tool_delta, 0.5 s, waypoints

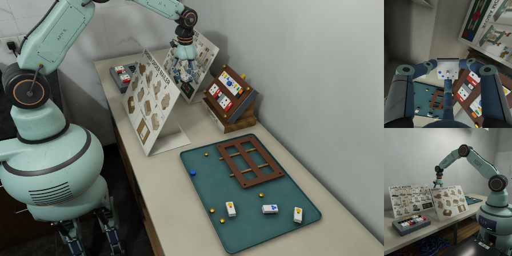R -25 601 1083, 0 100 0, 98 0 19, 44, tips 0 -32 146, 27 15 146, -23 14 145. Base. Camera 792, 0 64 77, 100 0 0

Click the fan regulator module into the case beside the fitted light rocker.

R644461489500501432485t500514495i485485493m510494496 B500500500
